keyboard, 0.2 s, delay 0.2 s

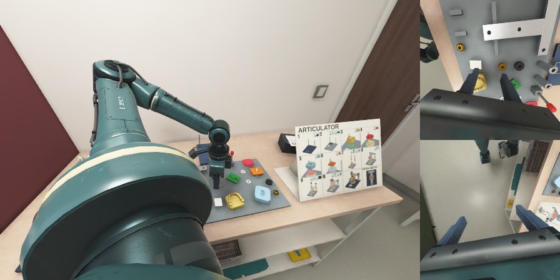R 386 141 -36, 0 100 0, -50 0 86, 110. L 27 414 370, -1 100 0, 12 0 99, 48. Base. Head 60 32. Camera 513, 0 53 85, 100 0 0

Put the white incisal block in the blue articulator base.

L> f17 s5 q1
